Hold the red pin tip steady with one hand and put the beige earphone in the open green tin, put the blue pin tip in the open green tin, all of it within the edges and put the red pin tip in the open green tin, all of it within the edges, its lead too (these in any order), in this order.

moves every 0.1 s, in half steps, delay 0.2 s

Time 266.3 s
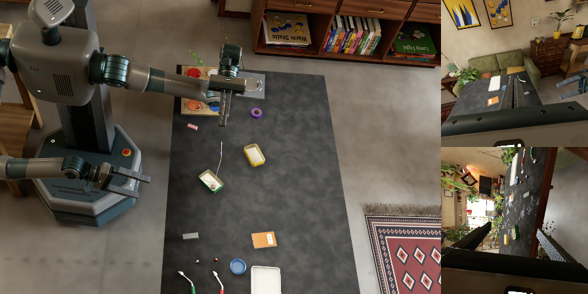C555 R472904468594534493466594503128e325893482 L539837496494540409400500507002e536890582

L480540527517486500500e494492552
L474538522517486500500e494492545
L471538514517488500500e497492533
L469538507517488500500
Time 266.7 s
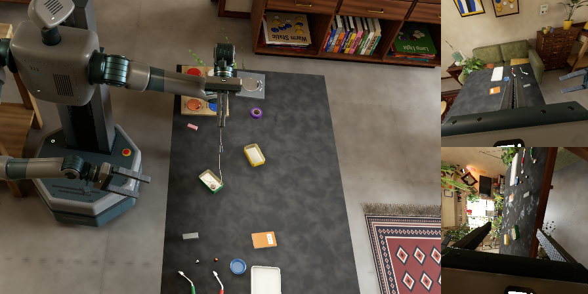C555 R472904468594534493466594503128e325893482 L537844500502549413400500498002e535890588

L473540498516488502500
L479540489516488502500
L486540481514488502500
L492538477514488502500
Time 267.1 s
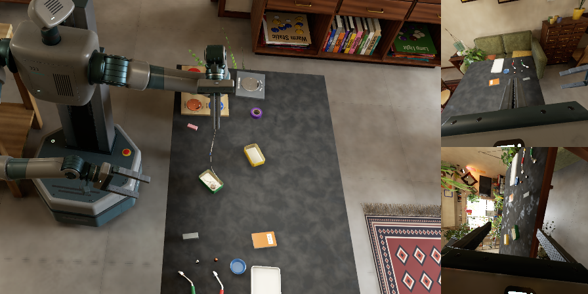C555 R472904467594534493466594503128e325893482 L533850501507557418400500491002e535888591

L502538475514490502500
L508536475513490501500
L509526482
L506514491
